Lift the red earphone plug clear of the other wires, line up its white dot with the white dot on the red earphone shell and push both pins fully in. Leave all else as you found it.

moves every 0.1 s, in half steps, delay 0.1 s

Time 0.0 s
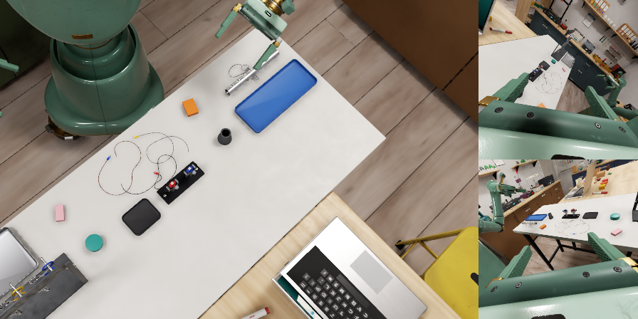C569 R396830410595526483479510403110e318869459 L530809432443527423419463546110e549854514

hold
L495504489504498501500
L488512469509494501500
L481524444518490503500
L473534424526486504500
L469540413531482505500
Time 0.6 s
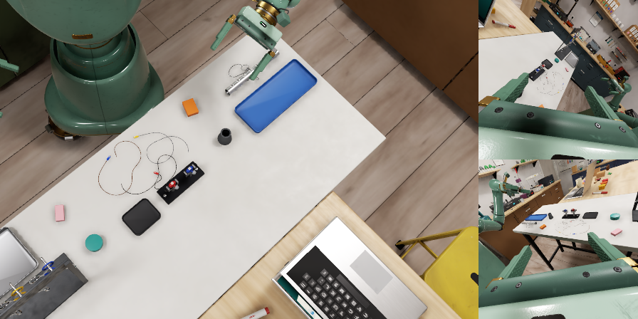C569 R396830409595526483479510403110e318869459 L526814421447536423418456536110e552848511

L466540414531480505500
L469538423528482505500
R499498502 L473536434526484504500e524424470
L478534445524484505494e514440461
L482532450524484505500e503472448
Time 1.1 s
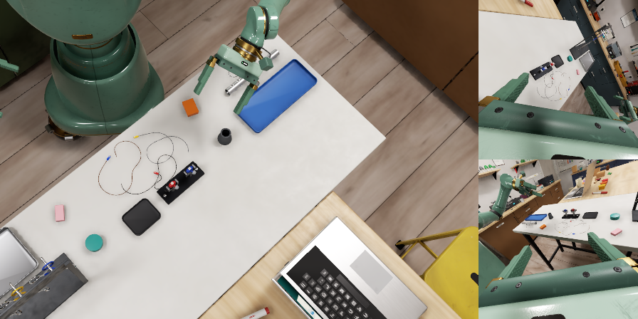C569 R396830409595526483479510403110e318869459 L518825402457554428416446510106e558830503

L481530452524484505500e491504430
L477532449524484505491e483518417
L473536449528484505500
L470538449531482505489
L471536455531482505500
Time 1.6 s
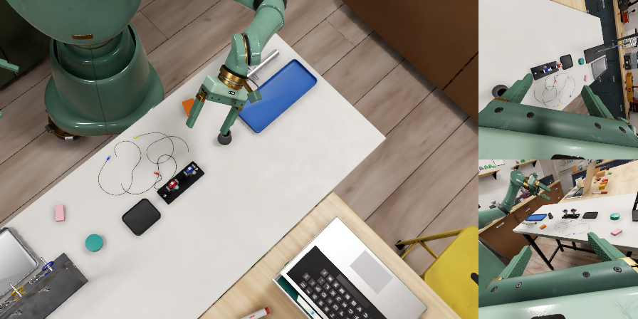C569 R396830409595526483479510403110e318869459 L512834388464569437419443484084e554833481

L473536459531482505486
L474536461531480505500
L473536466532480503486
L474532471532482503500
L475530477531482505487
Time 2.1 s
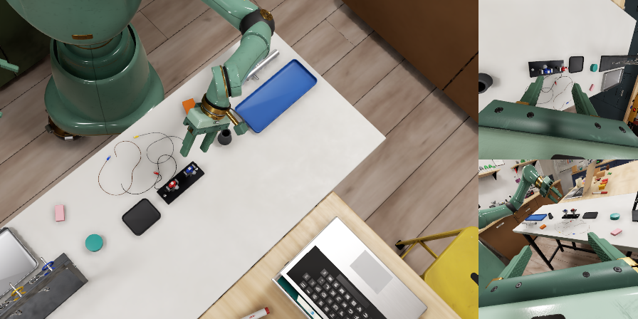C569 R396830409595526483479510403110e318869459 L505844378470584454427449455056e545831463

L475530480531482505500
L476528485531482505488
L477526488531482505500
L477524491531482505490
L477522494531482505500
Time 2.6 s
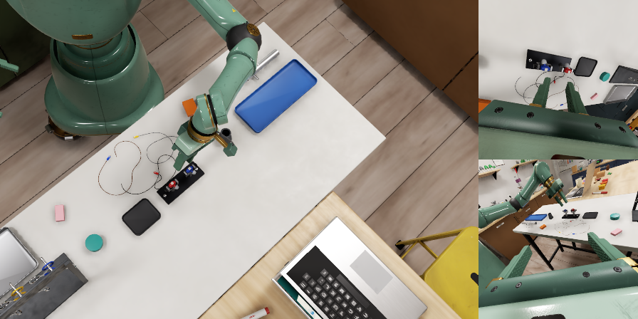C569 R396830409595526483479510403110e318869459 L499851374471593476439463430021e535828451

L478522496531482505494
L477520501531482505500
L478518504531482505500
L477516505531482505500
L478514506531482505500
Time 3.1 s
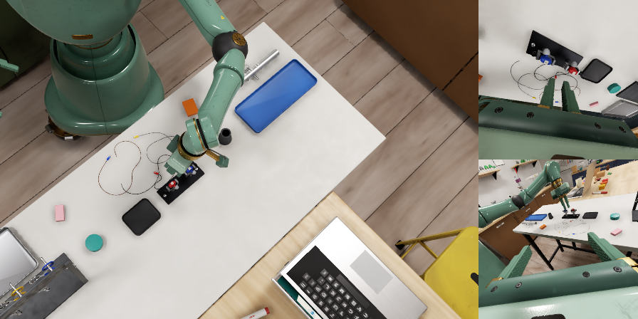C569 R396830409595526483479510403110e318869459 L493857374469595498454483413015e526825442

L481510509528484505500
L486508510524486505500
L489504509518490503500
L491502506512494501500
hold
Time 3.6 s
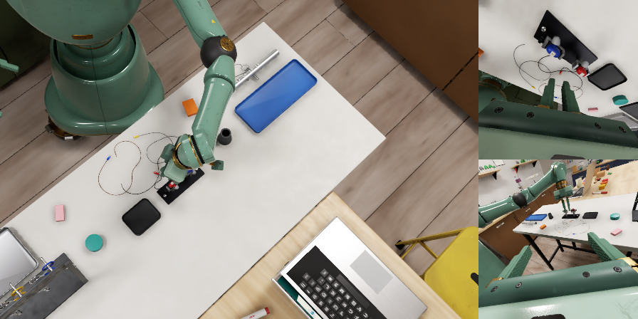C569 R396830409595526483479510403110e318869459 L489859375465593513464500407015e520822438

hold
L502498501
hold
hold
L490506503500500503500
L479514505503500507500
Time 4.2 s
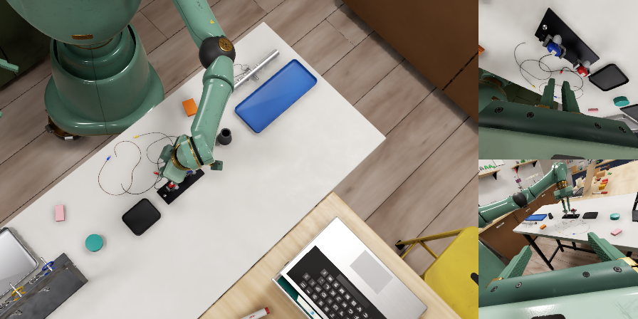C569 R396830409595526483479510403110e318869459 L489859375465593513464500407015e520823438

L471524506505500511500
L467532506505500513500
L471536506505502513500
L479534505505502513500
L488528503503500512500
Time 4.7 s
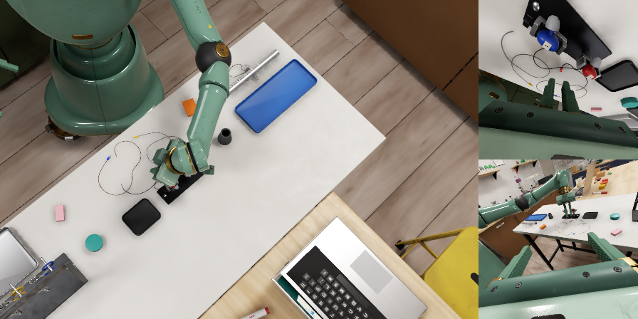C569 R396830409595526483479510403110e318869459 L482867377456588518463500407015e517829438

L493522503503500510500
L499512502
hold
hold
hold
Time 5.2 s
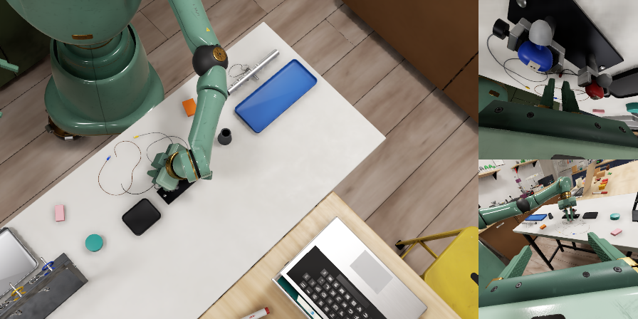C569 R396830409595526483479510403110e318869459 L480871377451585520463500407015e516831438

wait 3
L500498503
hold
hold
L500498500
hold
hold
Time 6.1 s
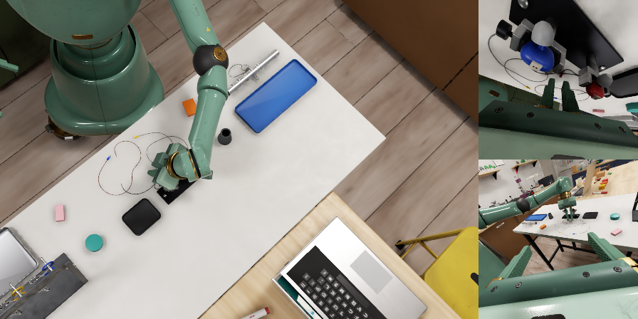C569 R396830409595526483479510403110e318869459 L481871377451585520463500407015e516831438

L499502502
L497506500
L497510500
L498510499
L501506498
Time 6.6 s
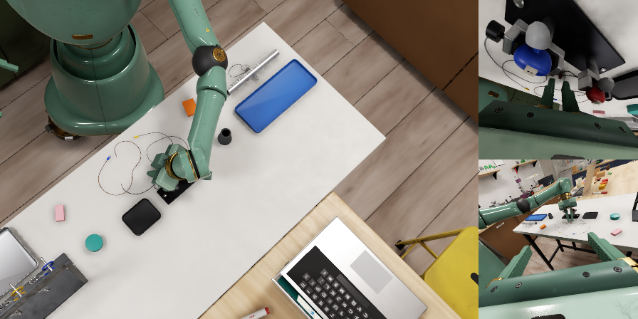C569 R396830409595526483479510403110e318869459 L480873377451585520463500407015e515832438

L504504498
L507502497499502502500
L508500499
L508498499500500500500
L506498499
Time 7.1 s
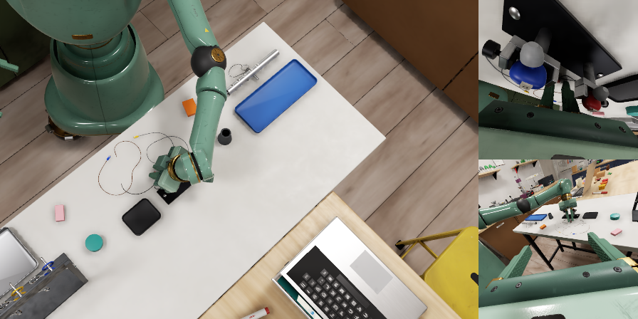C569 R396830409595526483479510403110e318869459 L482873376450585520463500407015e515831437

L503498500
hold
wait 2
L500500503
L500500503500500500485
hold
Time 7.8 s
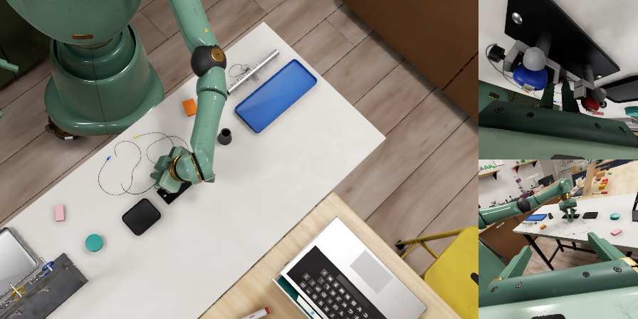C569 R396830409595526483480510403110e318869459 L482873376451585520463500407013e515831437

hold
hold
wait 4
L488492506
L476482510
L471470513496502495500
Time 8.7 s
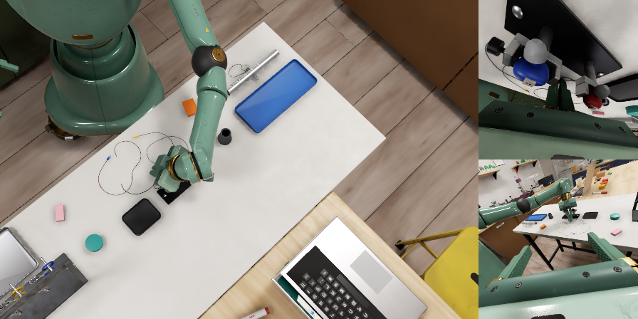C569 R396830409595526483480510403110e318869459 L480872377451585520463500407004e516832438

L472460512493502490500e507500505
L479454509488504482500
L488454506484508474500
L496462502479508470500
L502470501479508470500
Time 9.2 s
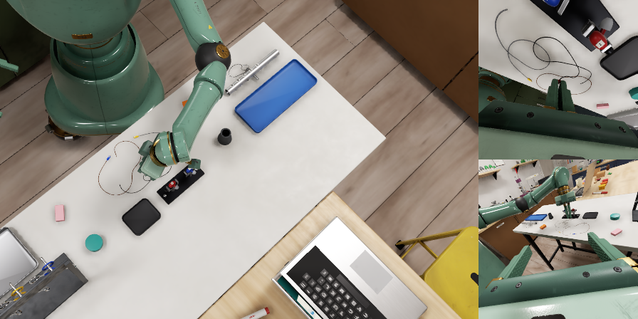C569 R396830409595526483480510403110e318869459 L475861379468594510458495409004e518828438

L506474499481508469500e512466501
L507474497481508469500e512460501
L507478497481508469500e510462503
L510478497479508470500e509462501
L512480497479508470500e509460501
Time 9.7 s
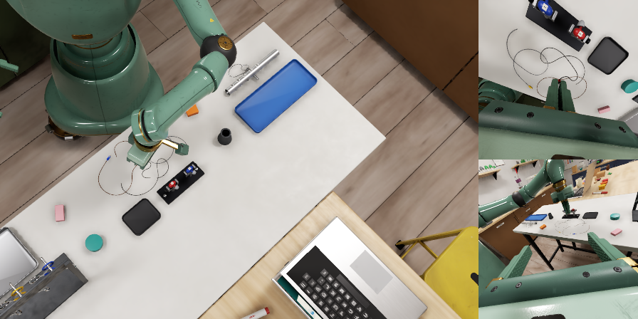C569 R396830409595526483480510403110e318869459 L477855378496600493450492414004e521819439

L512482497481508469500e506460502
L513486495481508469500e503460502
L515488493479508470500e504460505
L515490493479508470500e500462503
L515492493479508468500e499466502
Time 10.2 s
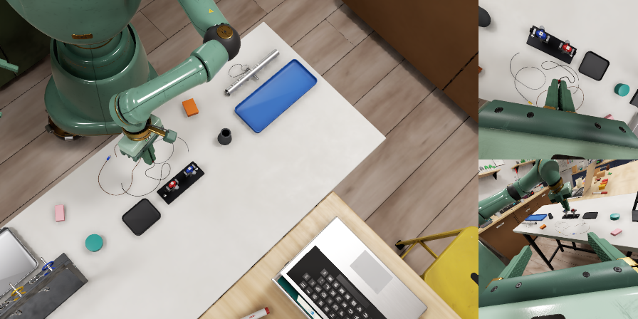C569 R396829410595526483480510403110e318869459 L481852376523594474442491419004e522808439

L516496492481508469500e496464502
L516496492479508470500e494466501
L516496492479508470500e490464500
L513502492479508470500e487470498
L513502489479508468500e479470495
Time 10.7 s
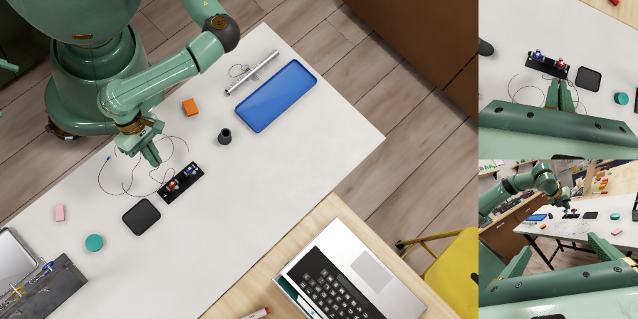C569 R396829409595526483480510403110e318869459 L485852374544577455434494425004e520799439

L511506491481506469500e471470492
L510506490481506472500e473474493
L509506491483506476500e473478493
L506504495487506481500e476486493
L503504495490504486500e480492493
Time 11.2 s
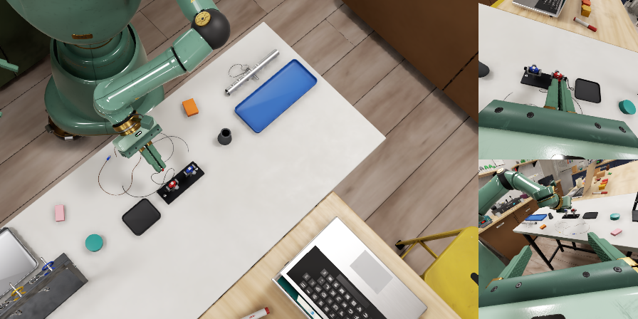C569 R396830409595526483480510403110e318869459 L488854371558557441429499430004e513793437

hold
hold
L500498503500500500500
hold
L500500500
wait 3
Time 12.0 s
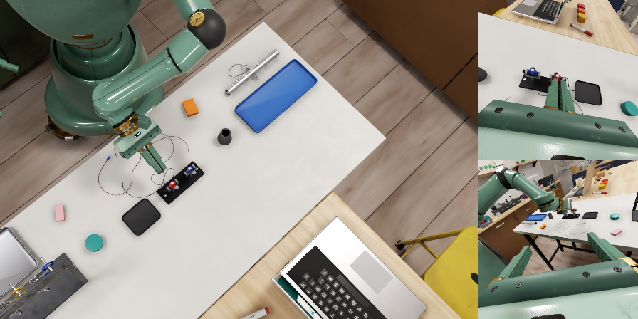C569 R396830409595526483479510403110e318869459 L488854371559553439428500430004e512793437

hold
L508500496
L514502490e499494502
L520506485e500492503
L519506484e502498501
L518510486
L511508488
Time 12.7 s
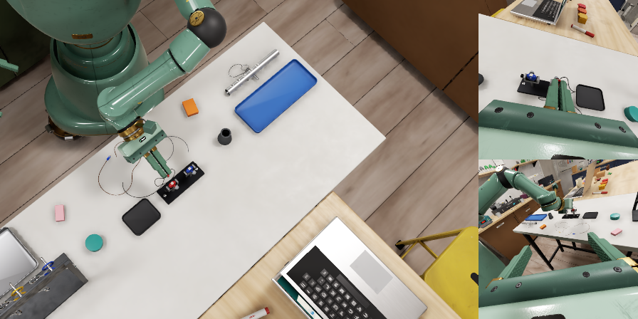C569 R396830409595526483479510403110e318869459 L492856367559554439428500430004e512793437

L507508493
L503506495
hold
hold
hold
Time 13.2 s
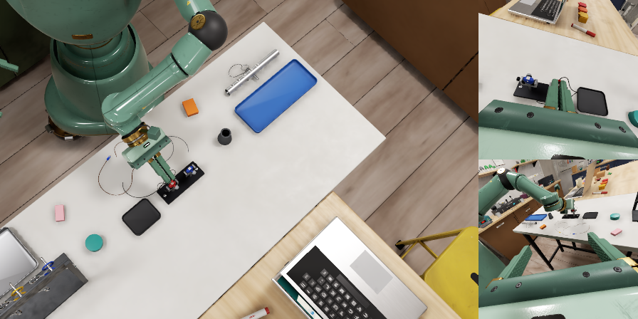C569 R396830409595526483479510403110e318869459 L493857366559554439428500430004e513794437

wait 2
L502500501
L502502501
hold
L500502500
L500504500
L500506500
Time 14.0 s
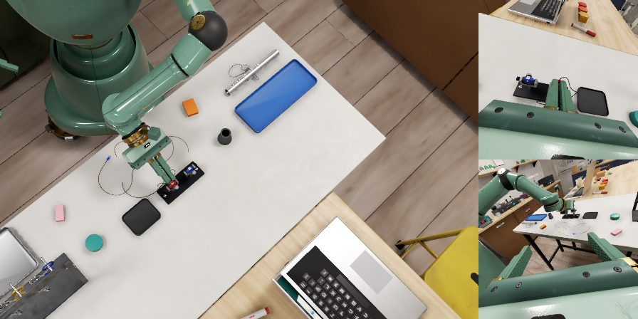C569 R396830409595526483479510403110e318869459 L494858365559553439428500430004e513795437

hold
L500500503501500498500
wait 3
L499500502
L500502503
L500504503
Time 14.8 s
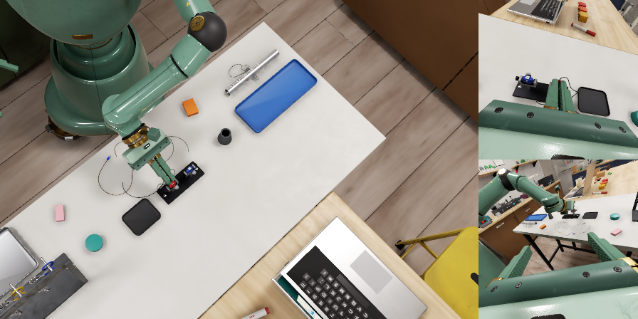C569 R396830409595526483480510403110e318869459 L494859365559553439428501430004e512795436

L500506503
L500508503
L500510503
L500512503
L500514503
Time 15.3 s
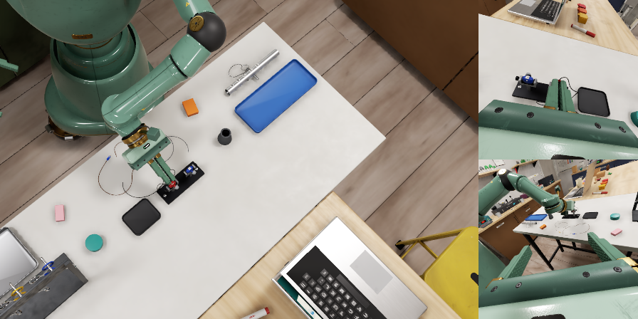C569 R396829410595526483480510403110e318869459 L494859365560552439428500430004e512796436

L500500500500500500500
L499498502502500501500
hold
hold
hold
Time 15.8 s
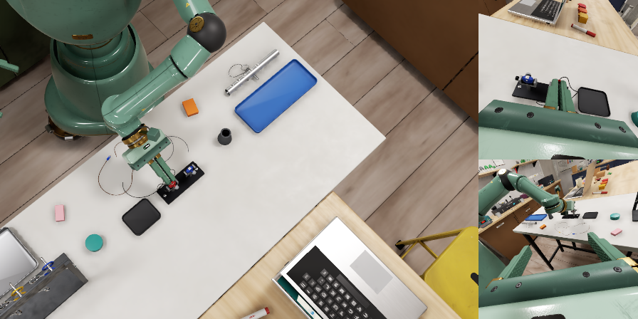C569 R396830409595526483480510403110e318869459 L494859365560552439428501430004e512795436

hold
L499500502502500501518
hold
hold
L500498503
hold
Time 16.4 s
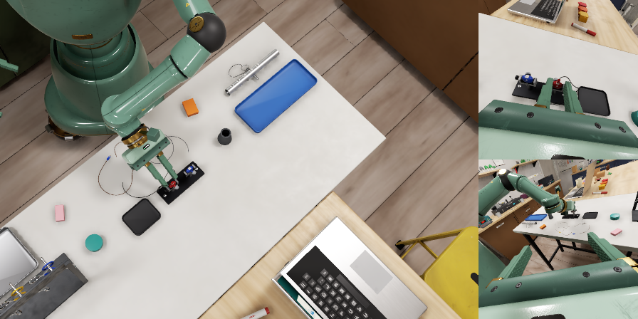C569 R396830409595526483479510403110e318869459 L494859365559553439428501430022e512795436

L495492507
L487484515
L475468524
L469452532
L464436536
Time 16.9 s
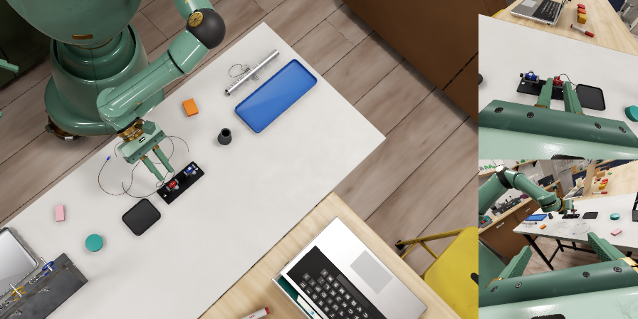C569 R396830409595526483480510403110e318869459 L489853370559553439428501430022e511790437

L462418539
L466422534
L474436526
L487462515
hold
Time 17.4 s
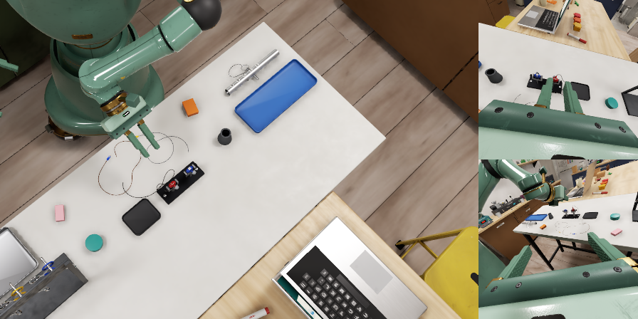C569 R396829409595526483480510403110e318869459 L482836378559553439428501430022e508778441

hold
L500498500
hold
hold
hold
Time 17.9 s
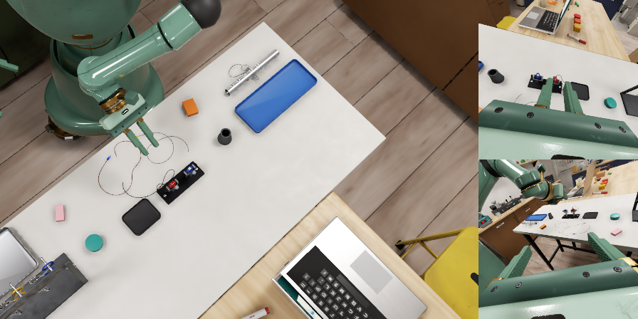C569 R396830409595526483480510403110e318869459 L482836378560553439428501430022e508778442

hold
hold
hold
hold
hold
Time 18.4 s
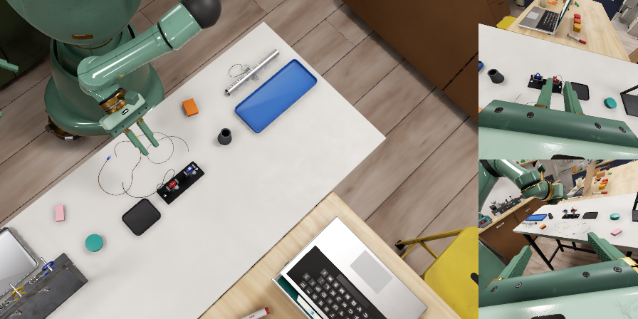C569 R396830409595526483479510403110e318869459 L482836378560553439428501430022e508778442

done
